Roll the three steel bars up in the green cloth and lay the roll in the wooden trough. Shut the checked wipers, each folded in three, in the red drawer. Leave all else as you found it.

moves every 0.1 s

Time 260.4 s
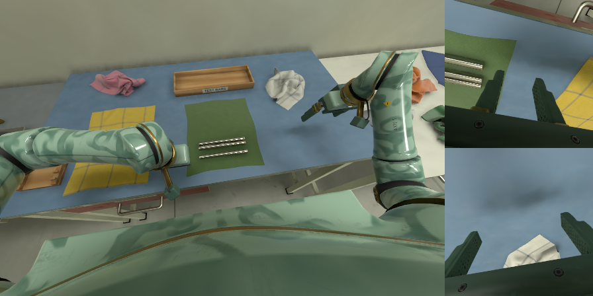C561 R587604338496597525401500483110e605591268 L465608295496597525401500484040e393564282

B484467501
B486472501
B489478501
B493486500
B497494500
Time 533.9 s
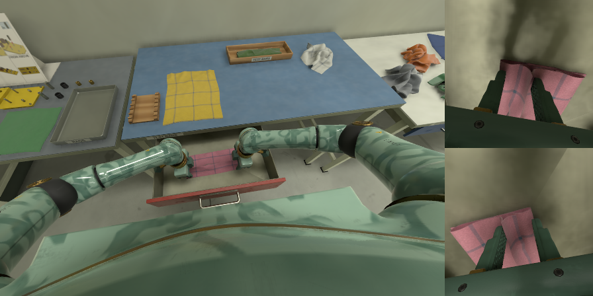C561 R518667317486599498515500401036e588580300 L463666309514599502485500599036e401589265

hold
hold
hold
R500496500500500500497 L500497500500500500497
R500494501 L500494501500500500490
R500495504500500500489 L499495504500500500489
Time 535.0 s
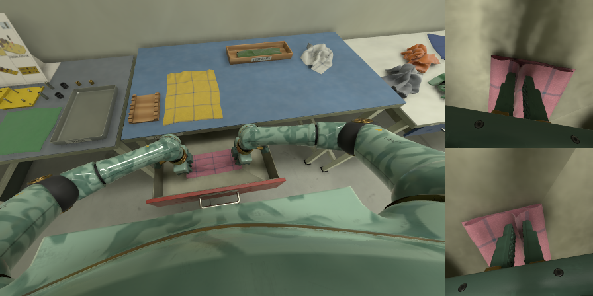C561 R518666321486599498515500401012e587580301 L462665312514599502485500599012e402588267

R500506499 L501506499
R500506500 L500505499
R500503500
L500501500
hold
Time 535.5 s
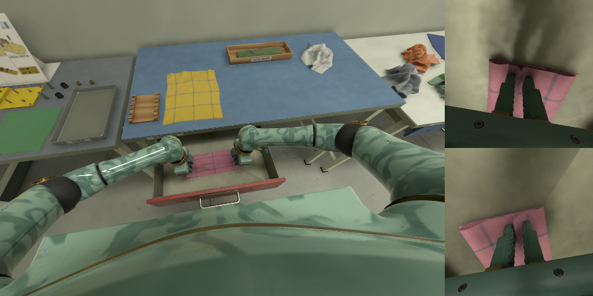C561 R518668321486599498515500401012e587581300 L462667312514599502485500599012e403589266

hold
R500501500 L500501500
R500502500500500500504 L500502499500500500504
R500502499
R500501498500500500508 L500501498500500500506
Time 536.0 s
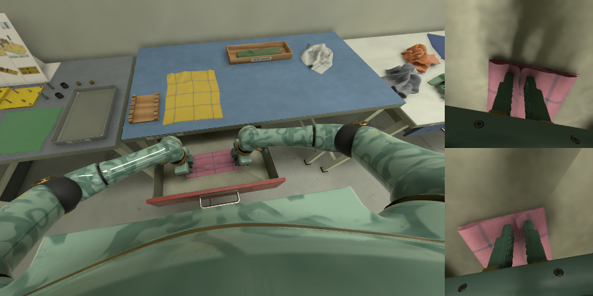C561 R518668321486599498515500401016e586581300 L462668312514599502485500599016e403589267

R500500497 L501501496
R501501496500500500506 L501501495500500500505
R501501495 L500501495
R501500495500500500506 L500501495500500500506
R501501495 L501501495
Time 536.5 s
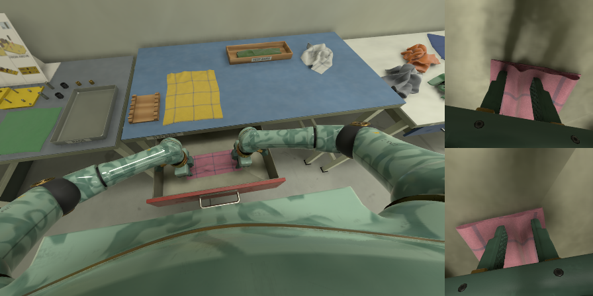C561 R518668319486599498515500401034e587581300 L462668310514599502485500599033e402589266

R501501496500500500505 L501501495500500500506
R500500496 L500501496
L500501497
hold
hold
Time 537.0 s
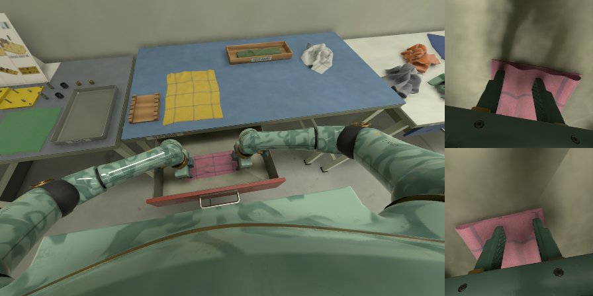C561 R518668317486599498515500401039e588581299 L463668309514599502485500599039e402589265

hold
R501495499 L500496499
R501489499500500500497 L500490499500500500497
R500484500 L499483499
R499479500 L499479500
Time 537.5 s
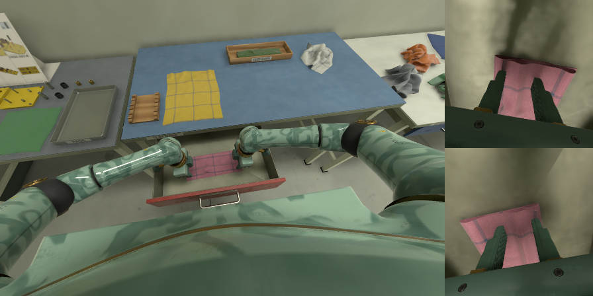C561 R518663317486599498515500401036e589579300 L462662309514599503485499599036e400588265

R499476501 L499477501
R499474502 L499474502
R498469503 L498470503
R497466504500500499503 L496466505499499500503
R496465506 L495465506
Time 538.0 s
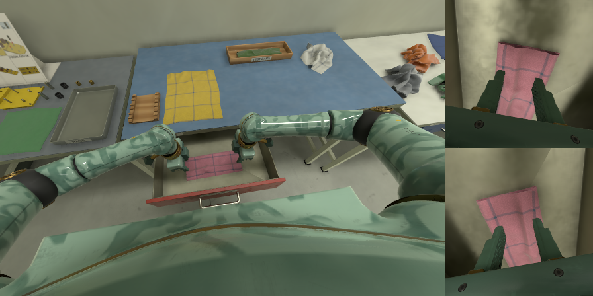C561 R517646319487599498515501401039e592572304 L461646311514599502484500599039e395581268

R496465507 L495465507
R495465508 L493466508
R494467510 L493468510
R494472511 L493472511
R493477512 L492477512
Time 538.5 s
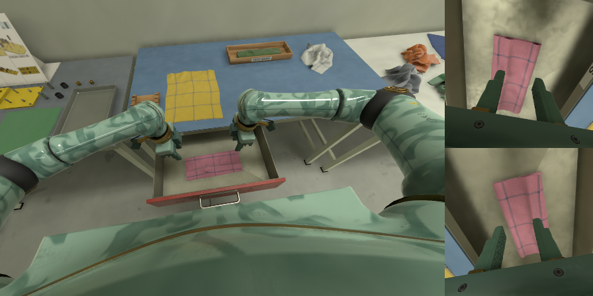C561 R514629325487599498515500401039e591563309 L457629316514599502484500599039e391572273

R491482515 L490481515500501500500
R490485520 L488484520
R487486526 L485487526500502500500
R485487531 L483488531500502500500
R483488535 L482489534500502500500
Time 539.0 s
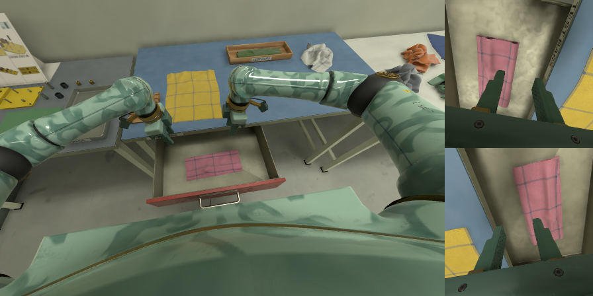C561 R507621338487599498515500401039e583558314 L450621330514599501487500599039e391566277

R483490536 L481490535500502500500
R484493534 L483493534501502500500
R486496531 L485496532
R488500529 L486500529501501501500
R489504528 L488503528
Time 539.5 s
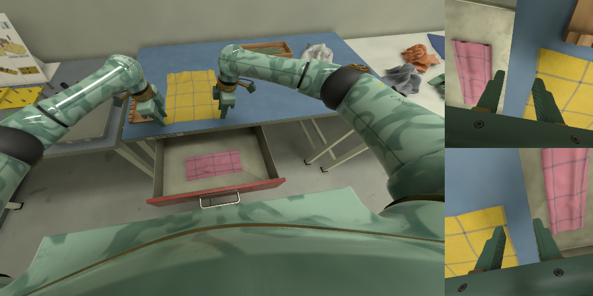C561 R499619356486599497516499401039e568556318 L441618347514599501490500600039e396563283

R489507528 L489507527
R490509526 L490509525
R493508520 L492508520
R496505513 L495505513
R498503506 L498503506
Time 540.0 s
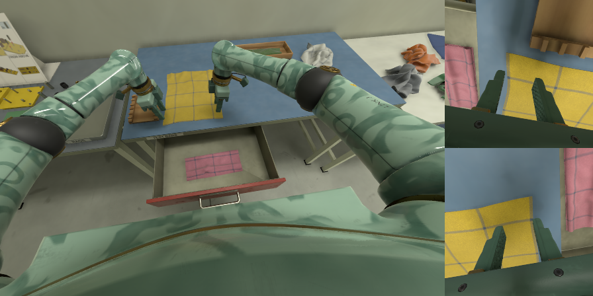C561 R495622367486599497516499401039e554557318 L437622358514599501490500600039e405563289

hold
R500500500
hold
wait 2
R500505500 L501505500
R500512500 L502511500
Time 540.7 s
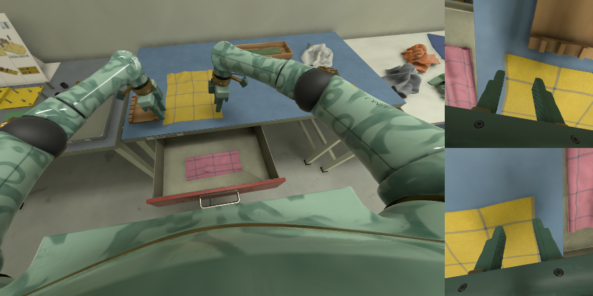C561 R495624367486599498515500401039e553558318 L437624358514599502490500600039e406563289

R500516500 L503515501
R501517501 L502517502
R500516500 L502515501
R500513500 L501512500
R500509500 L501508500
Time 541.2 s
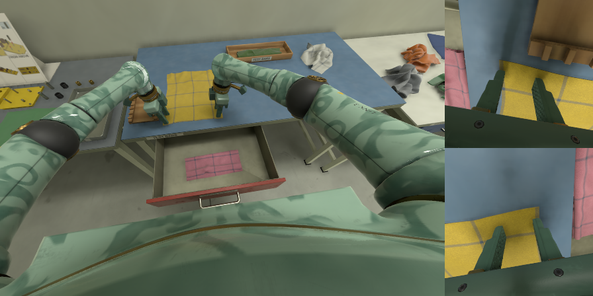C561 R495633368486599498515500401039e549562316 L438632359514599501490500600039e410566289

R500505500 L501505500
R500502500 L500503500
R500501500500500500497 L500503499500500500497
R500502500
hold
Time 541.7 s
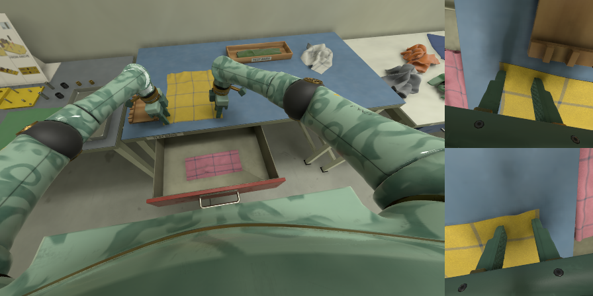C561 R494634368486599498516500401036e548562316 L438633360514599502490500600036e411567290

hold
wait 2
R500502500500500500497 L500503500500500500497
hold
L499503500499500500497
hold
